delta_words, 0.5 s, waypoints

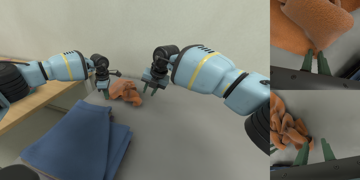R 70 307 414, -20 95 25, 92 26 -28, 32. L -166 380 470, 2 100 1, 7 0 -100, 14. Base. Head 20 36. Camera 396, 0 58 81, 100 0 0

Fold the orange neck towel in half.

R right 14 up 7 near 6 tipaway 1 ccw 2 L up 10 tipaway 1 close 7 B500500500 E499501
